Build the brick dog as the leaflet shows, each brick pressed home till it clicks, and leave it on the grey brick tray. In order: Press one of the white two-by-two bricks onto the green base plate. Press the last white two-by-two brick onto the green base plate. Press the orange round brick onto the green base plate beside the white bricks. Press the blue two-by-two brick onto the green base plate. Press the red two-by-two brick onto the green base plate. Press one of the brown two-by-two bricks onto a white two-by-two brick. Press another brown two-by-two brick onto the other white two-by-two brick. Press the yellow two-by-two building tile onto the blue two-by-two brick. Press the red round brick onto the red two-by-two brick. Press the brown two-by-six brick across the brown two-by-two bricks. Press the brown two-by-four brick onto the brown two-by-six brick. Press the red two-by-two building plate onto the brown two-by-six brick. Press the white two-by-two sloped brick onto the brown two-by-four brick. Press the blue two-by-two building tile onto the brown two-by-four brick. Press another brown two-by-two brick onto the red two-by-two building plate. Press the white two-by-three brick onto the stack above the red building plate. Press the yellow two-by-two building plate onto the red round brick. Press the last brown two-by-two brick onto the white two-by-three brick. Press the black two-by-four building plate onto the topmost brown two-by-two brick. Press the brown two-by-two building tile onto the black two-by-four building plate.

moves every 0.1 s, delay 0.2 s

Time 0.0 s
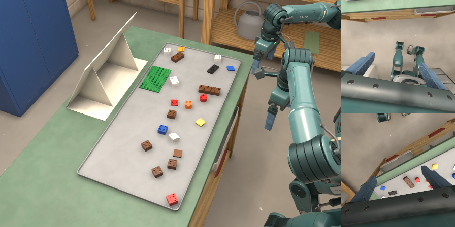C547 R588711502500600499436500423110e656673528 L582696424501600500563499578110e575644349

hold
R500498500 L500498500
R500491500e500491500 L500491500e500491500
R500483500e500482500 L500483500e500482500
R500476500e500477500 L500477500e500477500
R500473500e500476499 L500474500e501477500
R500474500e500477499 L500474500e501478500
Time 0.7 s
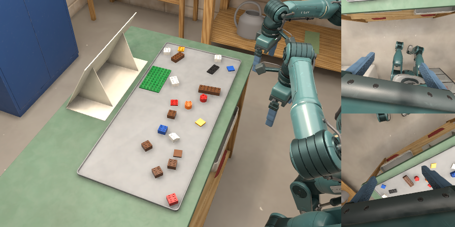C547 R588706502500600499436500423110e656669528 L582691424501600500563499578110e575640349

R500479500e500479500 L500478500e500479500
R500480500e500479500 L500479500e500479500
R500480500e500479500 L500480500e500479500
R500481500e500480501 L500481500e500480500
R500488500e500484502 L500487500e498482500
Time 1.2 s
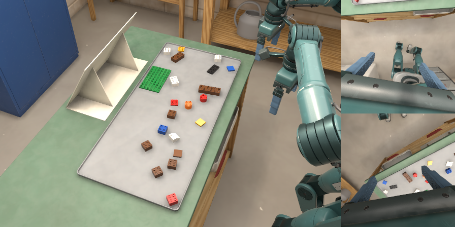C547 R588693502500600499436500423110e656657528 L582678424501600500563499578110e575629349

R500495500
hold
hold
R500499500
hold
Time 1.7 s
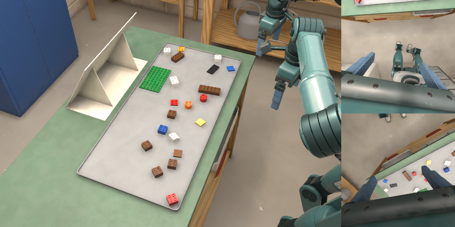C547 R588689502500600499436500423110e656651528 L582674424501600500563499578110e575622349

B500500501
B501499505
B503497513
B505495521
B507493529
B508491537
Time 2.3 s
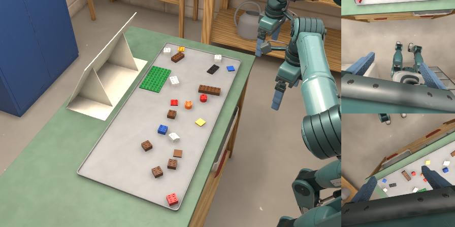C547 R587689501500600499438500422110e654651529 L582674423501600500562499579110e576622348

B510490544
B512488551
B513487557
B515486563
B516485568
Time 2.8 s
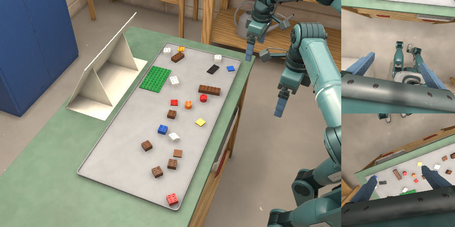C547 R574689494500600500450500413110e637651532 L581674416501600501550499587110e585622341

B517484572
B518483577
B519482580
B519482581
B519482583
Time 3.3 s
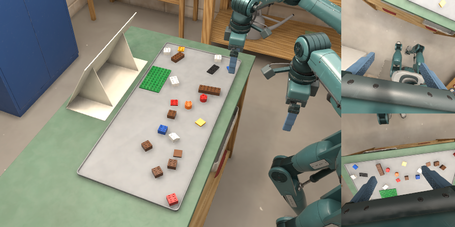C547 R554689479501600500474500403110e605651531 L581674405500600501526499597110e605622334

B520481585
B520481584
B520481583
B519482581
B519483579
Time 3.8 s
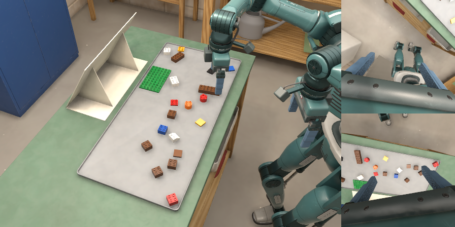C547 R537689454501600500505500400110e569651519 L585674392500600501495499600110e630622331

B518484575
B517484571
B515485566
B514486560
B512487555
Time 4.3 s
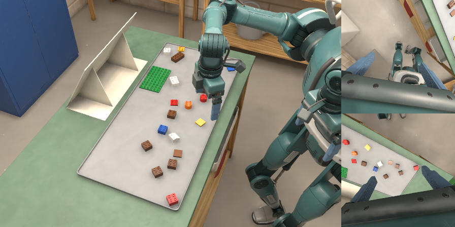C547 R528689427501600500533500406110e540651499 L592674382500600501466499594110e652622336

B511489548
B509491541
B508493533
B506494525
B504496517
